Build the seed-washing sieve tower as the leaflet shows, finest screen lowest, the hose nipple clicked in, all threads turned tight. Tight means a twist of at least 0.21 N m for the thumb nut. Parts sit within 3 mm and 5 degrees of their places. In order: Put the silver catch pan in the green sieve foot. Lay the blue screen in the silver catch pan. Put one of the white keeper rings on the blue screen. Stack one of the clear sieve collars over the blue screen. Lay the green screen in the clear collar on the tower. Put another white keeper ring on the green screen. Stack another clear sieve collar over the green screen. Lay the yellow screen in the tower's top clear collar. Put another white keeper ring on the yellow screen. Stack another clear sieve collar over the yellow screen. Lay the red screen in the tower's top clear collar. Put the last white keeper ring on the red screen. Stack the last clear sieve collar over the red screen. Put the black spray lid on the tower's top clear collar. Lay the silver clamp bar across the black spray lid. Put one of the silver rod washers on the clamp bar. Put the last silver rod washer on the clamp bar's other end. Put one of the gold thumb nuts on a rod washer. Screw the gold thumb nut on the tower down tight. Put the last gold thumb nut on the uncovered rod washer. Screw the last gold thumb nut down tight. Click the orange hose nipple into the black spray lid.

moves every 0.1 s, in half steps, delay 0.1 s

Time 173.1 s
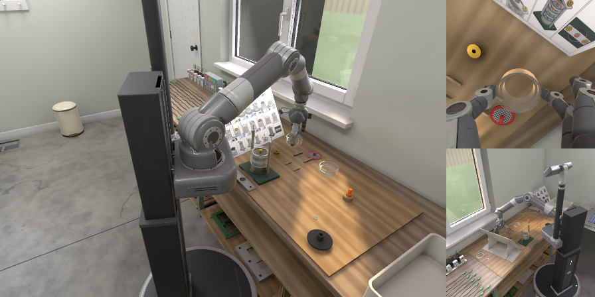C532 R596676559500600500538500593079t500443676i530600674m500546678r470600674e551558488

R432422430
R429424423i500498501r500498501
R425426422498502501500
R425426422498502501500
R425426422
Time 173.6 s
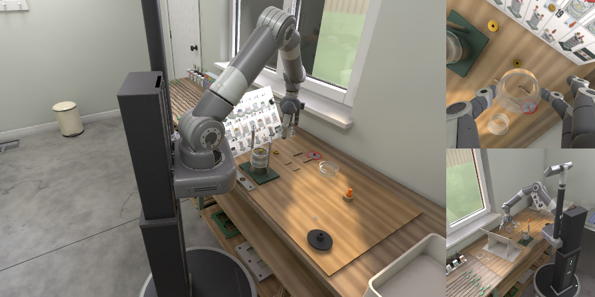C532 R578655540501600500539499592079t500444676i530596676m500546678r470595676e540531471

R425424422499502502500
R425424422
R425426422497502503500
R427428423497502503500
R432432428
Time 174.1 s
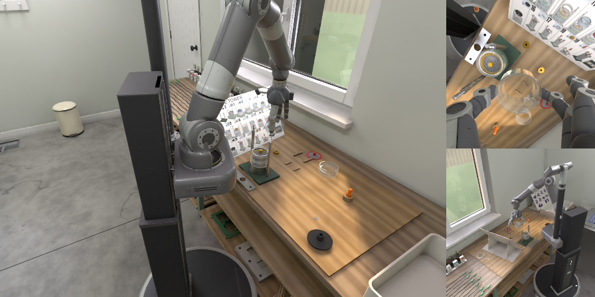C532 R557635519501600501541499591079t500444676i530596676m500546678r470595676e517510452

R436442436498502501500
R448472447
R463508461
R481550478
R492580492
